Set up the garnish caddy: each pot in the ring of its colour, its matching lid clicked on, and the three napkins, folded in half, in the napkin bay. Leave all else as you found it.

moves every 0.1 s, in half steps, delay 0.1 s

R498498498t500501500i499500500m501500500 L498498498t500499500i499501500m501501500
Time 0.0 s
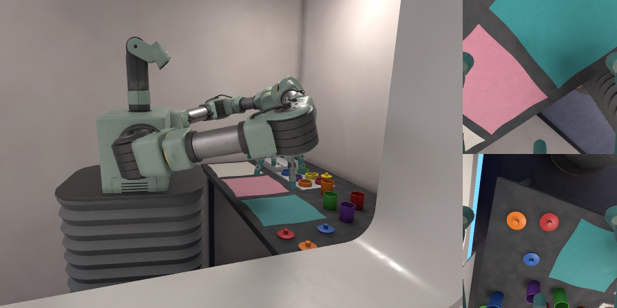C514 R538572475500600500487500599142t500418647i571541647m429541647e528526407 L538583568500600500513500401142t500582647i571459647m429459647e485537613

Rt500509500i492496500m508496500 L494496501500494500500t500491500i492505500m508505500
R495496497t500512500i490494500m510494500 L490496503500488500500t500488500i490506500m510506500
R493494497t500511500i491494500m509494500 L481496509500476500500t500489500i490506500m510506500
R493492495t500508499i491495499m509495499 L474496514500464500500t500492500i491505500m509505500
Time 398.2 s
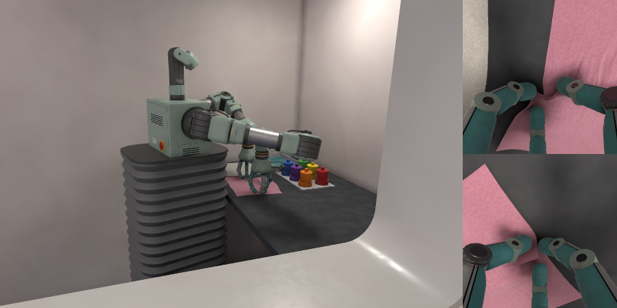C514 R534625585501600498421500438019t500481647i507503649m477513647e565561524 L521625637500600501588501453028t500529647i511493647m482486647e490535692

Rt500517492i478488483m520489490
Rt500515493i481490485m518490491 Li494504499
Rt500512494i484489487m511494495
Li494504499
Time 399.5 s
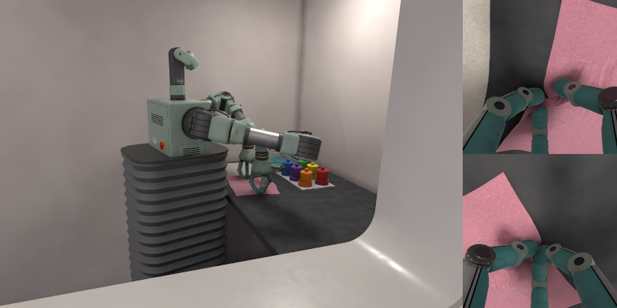C514 R534626586501600499422501438002t500489644i498502644m488506642e565562524 L522626638500600501588500453011t500524645i499501644m486492644e490535691

Li486507490
Lt500492497
Lm513506493
hold
hold
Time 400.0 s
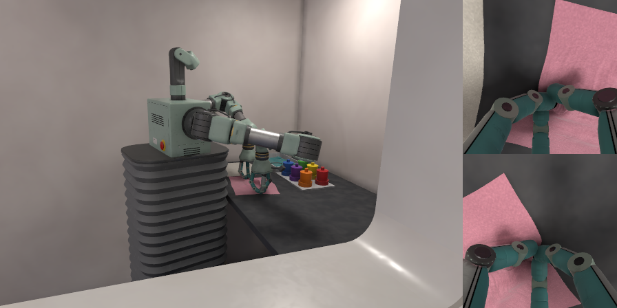C514 R534626586501600500422501438002t500489644i498502644m488506642e565562524 L522626637500600500588500453009t500517643i494507640m489495643e490536691

Li488503492
R496498499 L494500501
R495490497 L494492501m513506493
R496484499 L494484501t500492497
R496476499 L494476503m514507492
R496474501 L496474503t500492497i488504492
R498472500 L496474501
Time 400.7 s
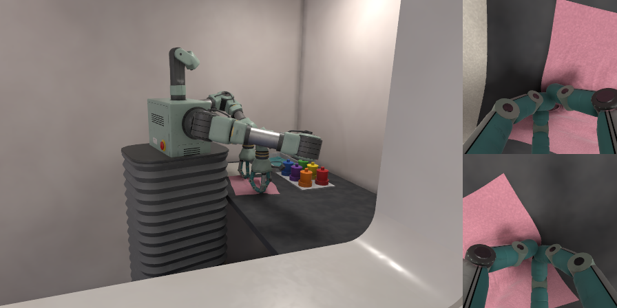C514 R534624585500600499422500438002t500489644i498502644m488506642e565561524 L521625637500600501588501453009t500516643i494507640m489495643e490534691

R498472500 L498474500t500492497m515507492
R498474500 L498474500t500504503i507493506m495496503
R498482500 L498480500t500502503
Lt500500502i507493505
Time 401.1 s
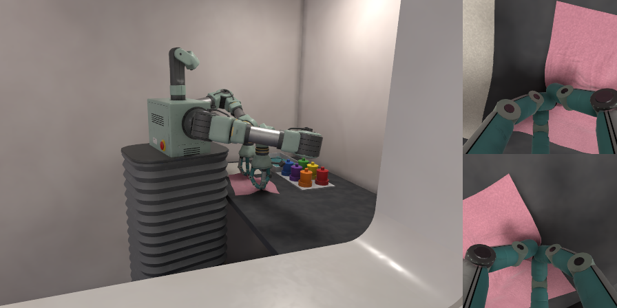C514 R534620585501600499422500438002t500489644i498502644m488506642e565558524 L521621637500600501588501453009t500517644i494506641m489494644e489532692

Lt500497501
Lt500496500
Lt500495500
Lt500495500
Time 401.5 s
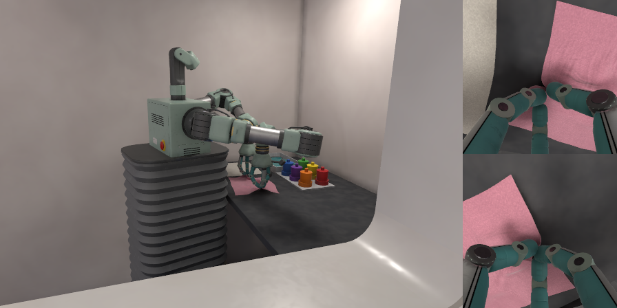C514 R534619585500600499422500438002t500489644i498502644m488506642e566558524 L521619637500600501588501453007t500516646i501500646m484491646e489531692

Lt500495500
Lt500495500
Lt500494500
Rt500509495i488490489m509496495 Lt500507500i515493500
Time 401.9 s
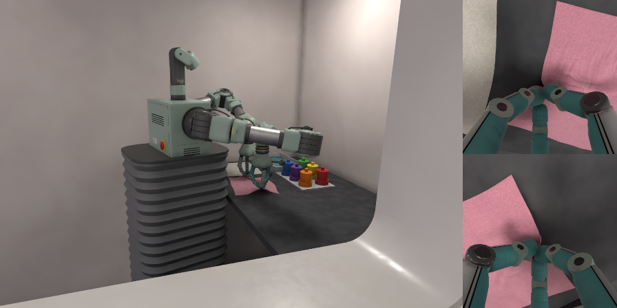C514 R534619585500600499422500438002t500489644i498502644m488506642e566558524 L521619637500600501588501453005t500512647i501498647m484491646e489531692

Rt500498499i503498497m500501500 Lt500516499i522489499m492495500
Rt500484502i522509502m488507503 Lt500521499i526487500m487492500
Rt500479503i526512502m484510504 Lt500516499
Rt500481503i528515504m485509504 Lt500509500
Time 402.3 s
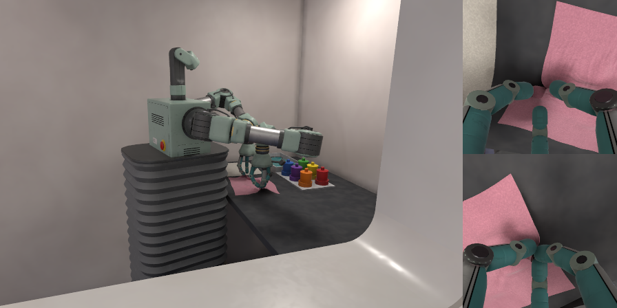C514 R534619585500600499422500438006t500485644i502502643m486508643e566558524 L521619637500600501588501453030t500524647i518489646m479488646e489531692

Rt500491501i517509502
Ri508505501
hold
hold
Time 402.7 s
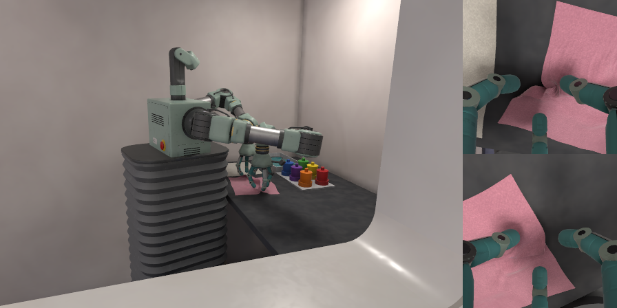C514 R534619585500600499422500438049t500467647i528516647m472516647e566558524 L521619637500600501588501453050t500533647i528484647m472483646e489531692

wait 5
R496494501500494500500 L498494500500502500500
R496492503500486500500 L498492498500506500500
R495488505498478500500 L499486496502510500500
R493484507498470500500 L499484496502514500500
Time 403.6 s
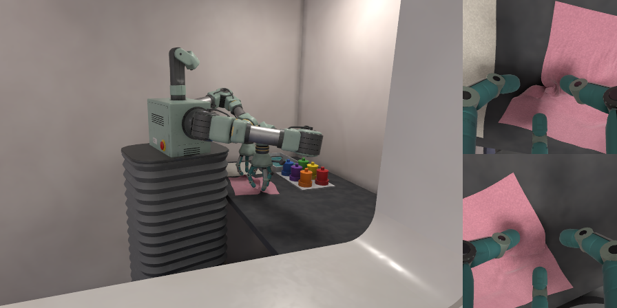C514 R534619586500600499424500435049t500467646i528517647m472516647e566557524 L521619637499600501587501451050t500533647i529483647m471483646e489530692

R493482507498466500500 L499482494502516500500
R493480507498462500500 L499480496502518500500
R493480509498462500500 L499480494502518500500
R493480509498462500500 L499480494500518502500
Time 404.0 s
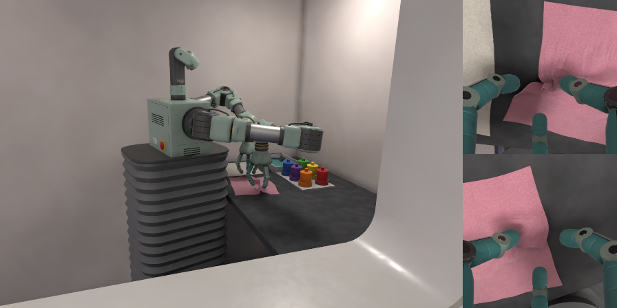C514 R533616587500600498439499421049t500467646i528517647m472516647e566554527 L522616637500600502583502444050t500533647i529483647m471483646e489528690

R493482509498462500500 L499480494500518502500
R493482507498464500500 L501480496502516502500
R495484507498468500500 L499484496502514500500
R495486505498476500500 L499486496502512500500
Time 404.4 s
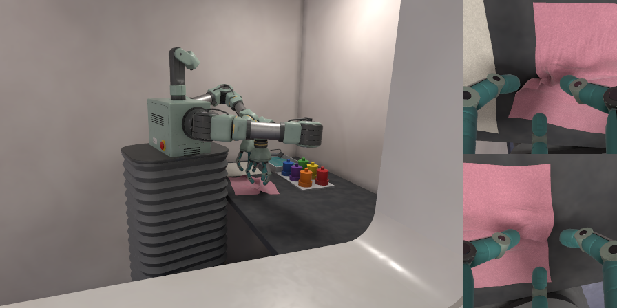C514 R532613588501600497457498410049t500467646i528517647m472516647e567551530 L522613636499600503577503436050t500533647i529483647m471483646e490525689

R496490503500484500500
R496494503
hold
hold
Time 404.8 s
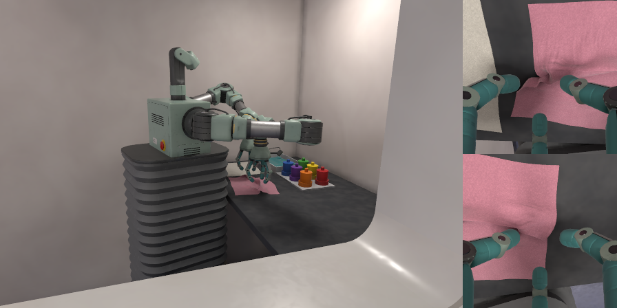C514 R532612589501600497465497406049t500467646i528517647m472516647e567549531 L522612635499600504574503433050t500533647i529483647m471483646e490524688

hold
R496498499498506498500t500492500i508504500m493504500 L496498503t500508500i507496500m493496500
R495500497498514498500t500488500i511506500m489506500 L495500505500498500500t500512500i510494500m490494500
R495502495498522498500t500489500 L493502507502496500500m491495500
R497504492498530498500 L493504509502494498500
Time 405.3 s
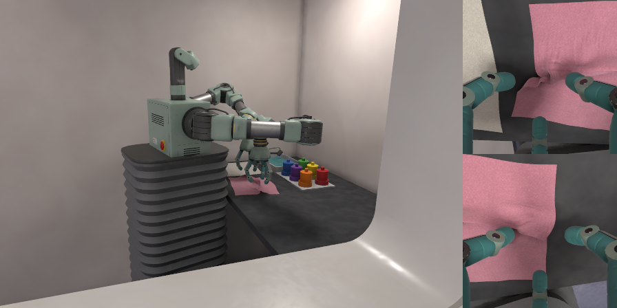C514 R532612588501600496461497408066t500459647i535520647m465520647e567549531 L522612636499600504574503433066t500541647i535480647m465480646e490524688

R497504492498534498500 L494506511502494498500
R497506490498538498500 L494506511502494498500
R497506492498538498500 L492506511504494499500
R495506491498538498500 L492506511504494499500
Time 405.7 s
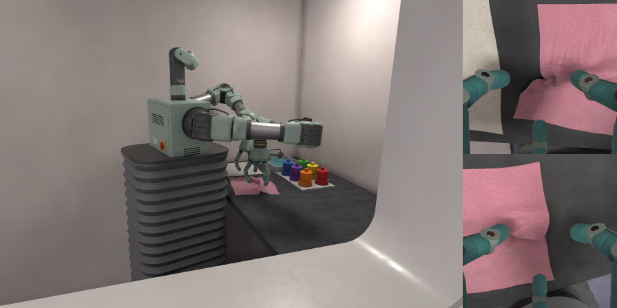C514 R532614587501600495444496417073t500455646i539522647m461522647e567551531 L521614637500600505576503435073t500545647i538478647m462478646e489524689

R495504491498536498500 L492506511504494499500
R495504491498536498500 L494506511502494498500
R497506492497536496500 L494506511502494498500
R497506492495536497500 L494506511502494498500
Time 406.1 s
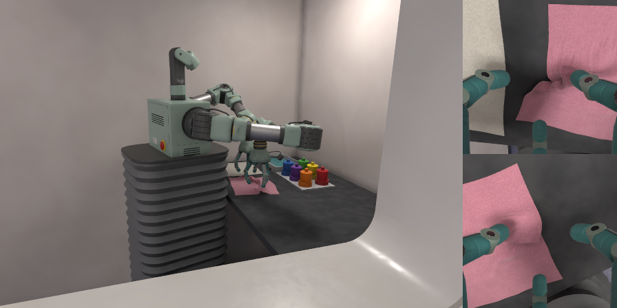C514 R532615585500600493428496431074t500455646i539522647m461522647e567553530 L521615639500600507579504438073t500545647i538478647m462478646e489525690

R497512492495534497500 L494510511504494497500
R495518493498530498500 L493518509
R497526494500520498500 L495526505502496500500
R497532496500512500500 L496534503
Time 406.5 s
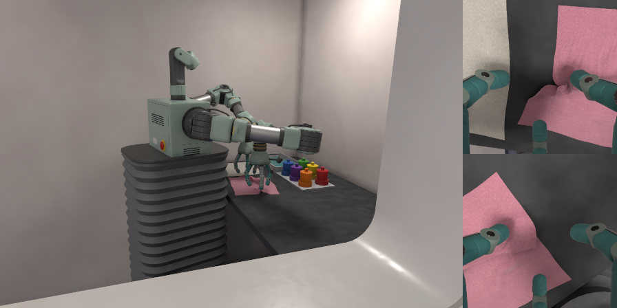C514 R531617584500600491416496446074t500455646i539522647m461522647e566556529 L520617641501600508580504441073t500545647i538478647m462478646e489526690

R498532498 L498532500
R498526500 L498526500
hold
R496506501 L496506501
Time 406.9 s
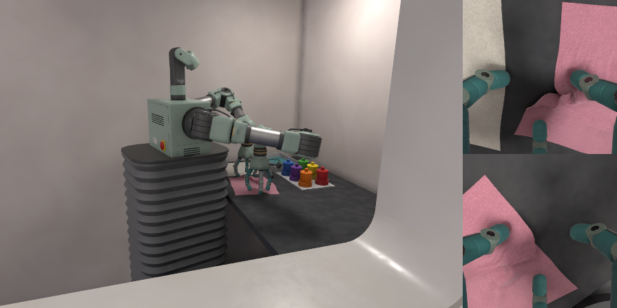C514 R531623584500600491414495449074t500455646i539522647m461522647e566560528 L520623641501600508581504441073t500545647i538478647m462478646e490530690

R496500501
hold
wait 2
R498500500 L498500500
R498502500 L498502500
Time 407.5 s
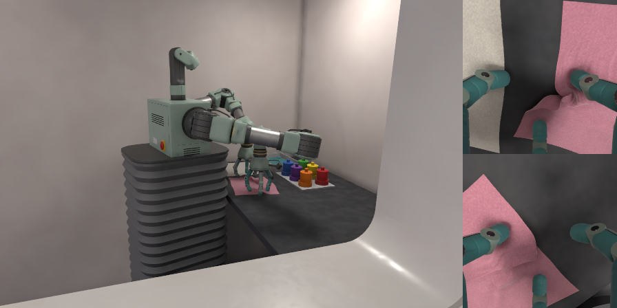C514 R531623584500600491414495449074t500455646i539522647m461522647e566561528 L520623641501600508581504441073t500545647i538478647m462478646e490530690

R498504498 L498506500
R498504498 L496506501
R498504498 L496506501
R496506501 L496506501
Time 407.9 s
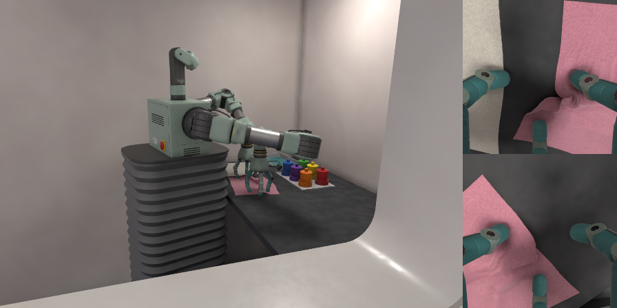C514 R531624584500600491414495449074t500455646i539522647m461522647e566561528 L520624641501600508581504442073t500545647i538478647m462478646e490531690

R496506501 L498506500
R496504501 L498506500
R498506498 L498508502
R500504498 L498506502
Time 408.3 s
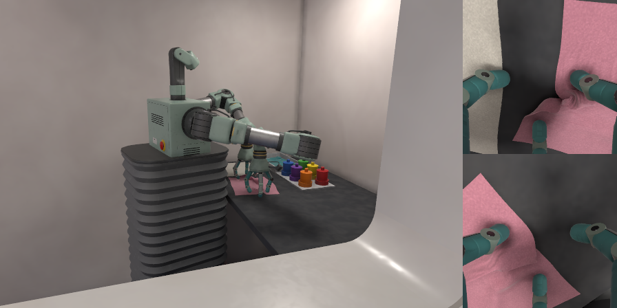C514 R531625584500600492414495449073t500455646i539522647m462522646e565562528 L520625641501600508581504441073t500544647i538478647m462477646e490532690

Lm499500501
Rm498501501 L498504500
R498502500498500498500
Rm498502501
hold
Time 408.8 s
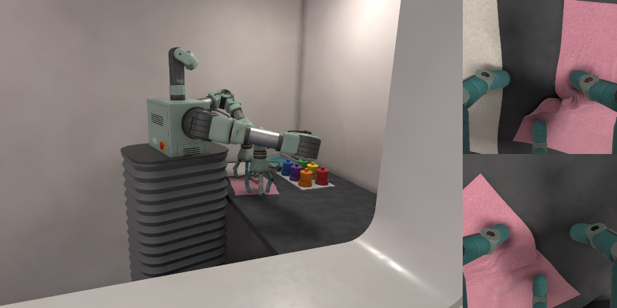C514 R531625584500600492414495449073t500455646i539522647m462522646e565562528 L520625641501600508581504441073t500544647i538478647m462477646e490532691

hold
R500502498498498498500t500490500i507504500m490506501 L496504503502498500500t500510500i507496500m491496501
R504502497498496498500t500479500i515508500m480512500 L492502503502492500500t500521500i515492500m481491501
R508502497498492498500t500468498i521512500m469518498 L491502505502488500500t500533498i521488500m470484499
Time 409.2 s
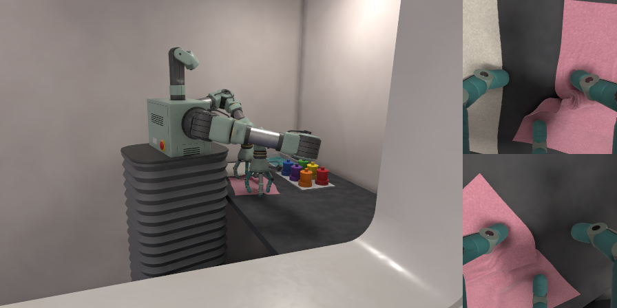C514 R531625584500600491415495448079t500451647i542524647m461523646e565562528 L520625641501600508581504442077t500547646i541476647m461477646e490532691

R508504497500490498500t500467496i519511500m464521496 L489504506502486500500t500534496i521488499m462479495
R508504497500490498500t500480497m463521493 L484504504500486500500t500518498m461479492
R504504497498490498500t500499501m466518491 L482506505500484498500t500504501m467482490
R506500497497490496500t500508502m480510492 L485500506500484498500t500496502m483491492
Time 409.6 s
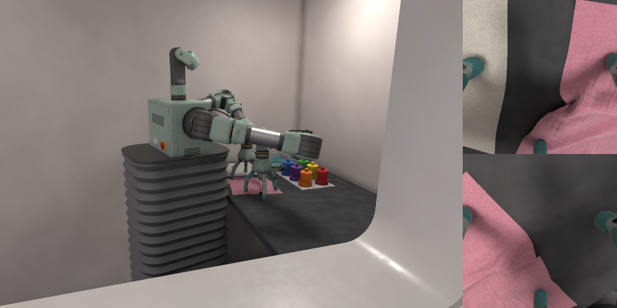C514 R534625583500600492417495444142t500417644i562536647m430541645e565561526 L519625642499600508585505448142t500582644i563464647m425458643e490532691

R508496499498490498500t500510503m507495503 L489500508502484498500t500493503i501499500m507503503
R512500498500490500500t500510502m516491506 L491500507502484500500t500491502m516509507
R512502496500490500500t500508501m516491506 L491502505502486500500t500492501m517509507
R511502494498490500500t500507501 L489502508502484502500t500491502i495503501m509505505
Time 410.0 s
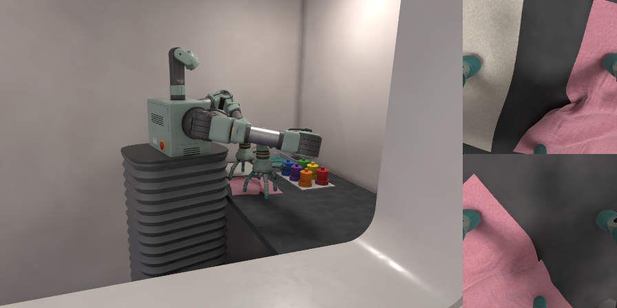C514 R535625583502600492421496439136t500425646i563536647m430540645e566560526 L518625643500600508590503456142t500579646i565462646m427458644e488533693

R511502494498490500500t500506502i494497501m510495504 L489504508502484502500t500489503i489506503m512507506
R511504494498490500500t500511503i485491502m519490505 L489504510502484502500t500485503i483510503m518511507
R511504494498490500500t500516503i477487502m526485505 L489504510502484502500t500485502i485509502m519511506
R513504494496492501500t500513502i483490501m523487504 L491506509502484500500t500488502m517510505
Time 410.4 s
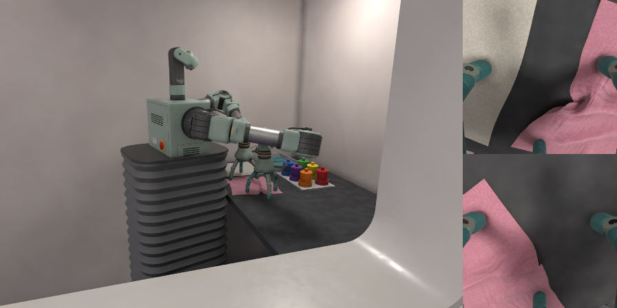C514 R537625583502600493425497434122t500431648i554531648m434538646e565559524 L516625644499600508593504463126t500572647i553469649m431460647e487534694

R513504494496492501500t500509501i494497500m518490503 L491506509502484500500t500492501i498501500m512508503
R513506494496492499500t500505500i502501499m512493501 L491504509504484499500t500495500i503498499m508506501
R515504492496492499500t500504499i505503499m509495500 L491504509504484501500t500497500i505497499m506505501
R515504492495492497500i505503498m507497499 L493504509504484501500i505497498m505504500
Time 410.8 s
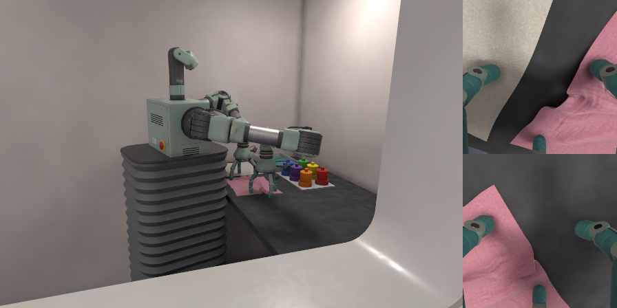C514 R539625583502600493429496430103t500439648i544526649m442532648e565558523 L514625645498600507596504471115t500566648i549472649m436463648e486534695

R515502492495492497500t500501499 L493502509504484499500t500498500
R511502494497492496500t500501499 L493504509504486499500i503498499m503502500
hold
R504502497
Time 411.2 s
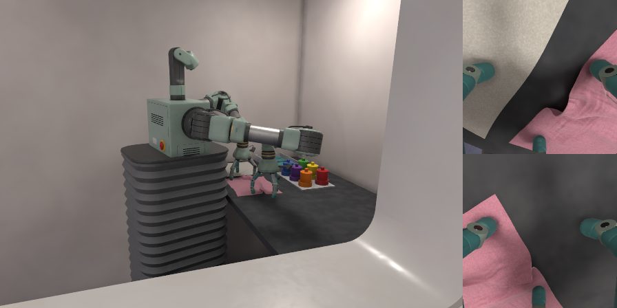C514 R541625582502600492432496427104t500441647i548528647m442532646e565557522 L514625646498600508598504479118t500566647i553469647m437463647e485535696

Ri501500500 L496502503t500498500
Rt500499500m507498501 Li501500500m503502501
Ri501501500
Lt500499500
Li501499499m502502500
Rm507498501
Ri501500500
hold
R500494498 L498494500
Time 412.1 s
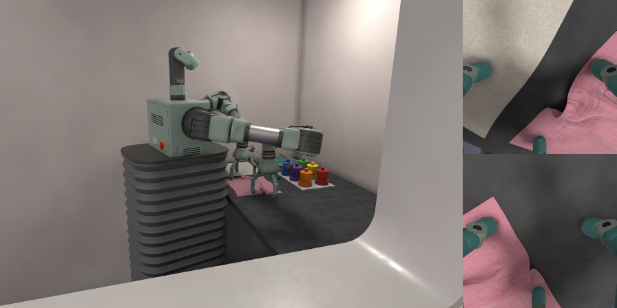C514 R542625581503600492432496426106t500441647i550529647m441532646e565556522 L513625646498600508598504480120t500567647i555468647m436463646e485535697

R500486500 L498486500
R498478500 L500478500
R496476503t500490500i510506500m495503500 L500474498t500505500i506497500
R494480501t500487500i513508500m490506500 L498480498t500509500i510495500m497498500
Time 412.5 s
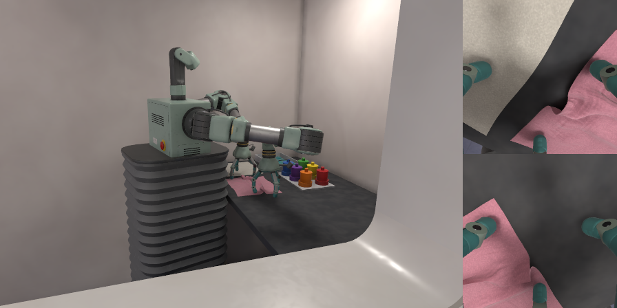C514 R542623581503600491432496426103t500441647i550529647m447530647e565555522 L514623646497600509598504480118t500566647i555468647m438464646e485534696

Rt500488500 Li509495500
hold
hold
hold
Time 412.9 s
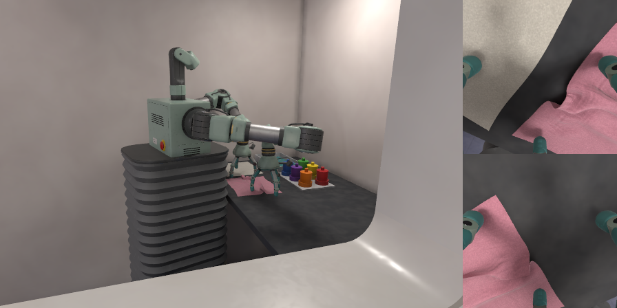C514 R542621581504600491432496426129t500427647i562536647m437536647e566554522 L514621646498600509598504480134t500575647i565463647m435462646e485532696

hold
R494496501t500513500i494496500m507496500 L498496498t500489500i493504500m508505500
R490492503498502500500i491495500m510494500 L499494496500502500500t500487500i490506500m511506500
R484488504498504500500i491495500 L503490493502504500500i490506500m511506500
